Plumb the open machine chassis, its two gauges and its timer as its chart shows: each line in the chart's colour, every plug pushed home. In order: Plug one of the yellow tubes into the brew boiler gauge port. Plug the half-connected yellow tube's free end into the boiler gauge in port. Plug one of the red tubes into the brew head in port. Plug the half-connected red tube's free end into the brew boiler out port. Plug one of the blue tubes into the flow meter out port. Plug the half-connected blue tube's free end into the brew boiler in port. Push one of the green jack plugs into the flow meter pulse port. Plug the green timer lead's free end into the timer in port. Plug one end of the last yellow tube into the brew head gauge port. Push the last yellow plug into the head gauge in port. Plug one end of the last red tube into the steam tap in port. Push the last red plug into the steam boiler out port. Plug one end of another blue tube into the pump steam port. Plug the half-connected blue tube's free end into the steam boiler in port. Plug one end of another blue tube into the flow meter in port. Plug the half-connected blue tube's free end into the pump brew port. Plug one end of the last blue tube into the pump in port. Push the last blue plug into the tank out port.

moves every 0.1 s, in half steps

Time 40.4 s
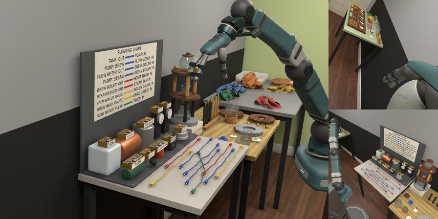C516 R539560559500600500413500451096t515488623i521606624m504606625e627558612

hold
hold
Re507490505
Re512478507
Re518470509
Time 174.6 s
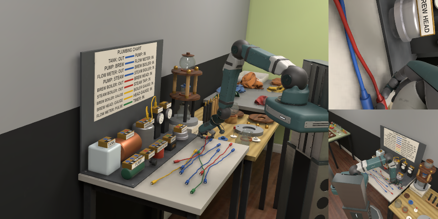C516 R572696791523584549404512525003t518532607i519556607m506544568e599560747

R500496500t500508495i502490495m500500497
R500482500498502499500t501515491i503484490
R500468500498506506500t501516490i503482488m500501498
R499458497497514514500t501511493i501486491m500501498
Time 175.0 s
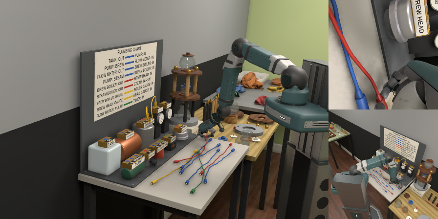C516 R572692791522585548404511526003t518532607i519557608m506544565e599556747

R496460494495520519500t500507495i501489494m500501497
R495464496493524523500t500506495i501490494m500501498
R493468495491528529500
R494470493489534534500
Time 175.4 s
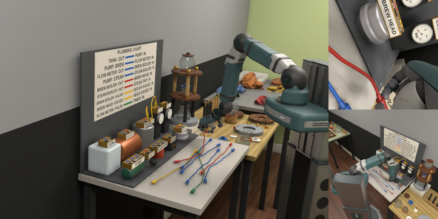C516 R571685789515590541409497542004t518532607i518557608m506545562e601550745

R492472493488536538500
R492474493487536540500
R493476491486536542500
R493476491485536544500
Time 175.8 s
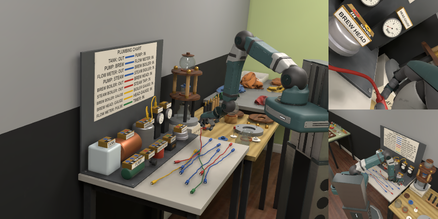C516 R569680787498595530427478565004t518532607i518557608m506545562e602548744

R494478489485534544500t500507494
R492478488485532546500t500506495
R490478488484532547500t500509494i503488493
R488478487482530547500t499506495i502490495
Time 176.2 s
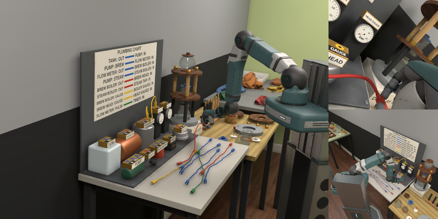C516 R566675785473593523454466582004t518532607i518556608m506545562e601548744

R487480484482528547500t500509494i503489493
R486480482481526549500t499508494
R483480478481524549500t500508494i500489493
R479480477481520550500t501506496i494492495
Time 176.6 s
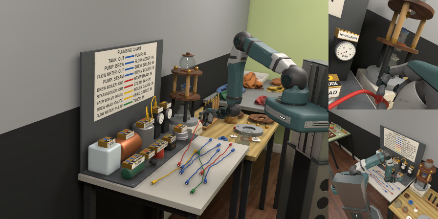C516 R562670781446582519482467593001t516534606i527554607m506545562e600549744

R475482471478518552500t503508495i494490494
R468484466476514551500t503510494i496487491
R456486458476510551500t503509494i501486490
R443488446474504552500t502507495i499488491
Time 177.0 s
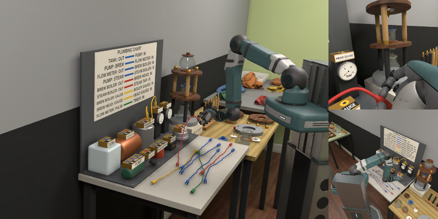C516 R554666774421560514502480598002t517534606i520556609m506545562e595554742

R430488443473500549500t502505496i501489493
R420490450475496544500t501504497i501490494
R416494472478494535500
R420500502486496520500i496491494
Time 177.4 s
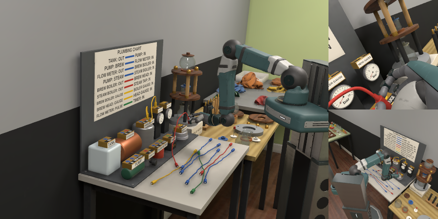C516 R538663764406535504504499600002t518534606i521556608m506545562e586559735

R434502522494498510500t501506496i500489493
R449502528499498504500t501508495i502488492
R465506523t501510493i503486490
R481512516t501512492i504484489
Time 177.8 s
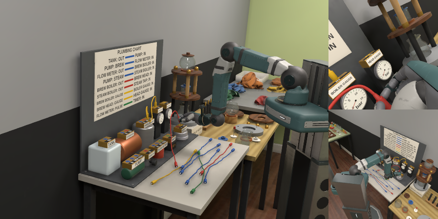C516 R527663769405530502502502600002t519534606i519556608m506545562e584562734

R493512508i503485490
R499506504t500507495i503489492
Rt499504496i502491494
hold
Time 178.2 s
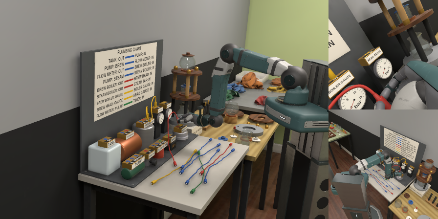C516 R526665770405531502502502600002t520534606i519556608m506545562e583564734

Rt499504497
hold
hold
hold
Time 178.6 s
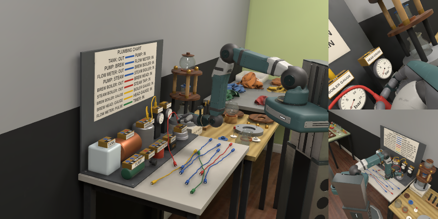C516 R526665770405531502502502600003t519534606i519556608m506545562e583564734

hold
hold
hold
hold
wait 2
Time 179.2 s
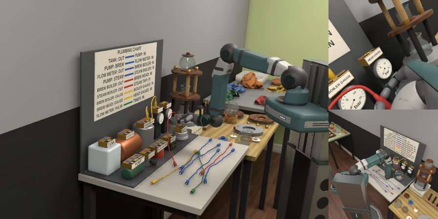C516 R526665770405531502502502600003t519534606i519556608m506545562e583564734

R497504501502500501500t499507495i502488492m500500501
R496508500506498502500t499508495i502487491
R493510502507498503500i502487491
R495512502509498504500
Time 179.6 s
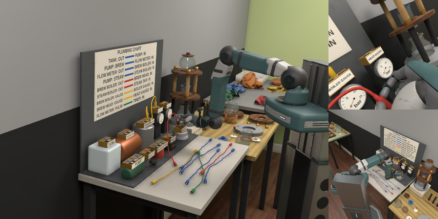C516 R525666770404529502502498600002t518534606i520556608m506545563e583566734

R495508502507498503500
R497508501506500502500
hold
hold
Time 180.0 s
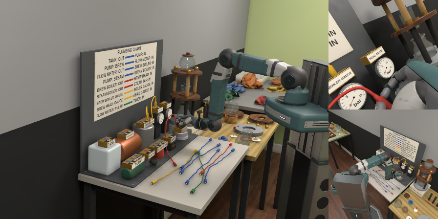C516 R524668771404528503501494600002t518534606i519556608m506545563e582570735

R500500500500500500500
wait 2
R501500498497500501500
R501500498495500502500
R501502498493500502500
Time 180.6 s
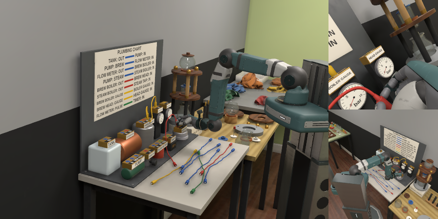C516 R524668771404527502501496600002t518534606i519556608m506545563e582570734

R500504500
R503506499498500499500
R505508498499500497500
R507510498500500496500
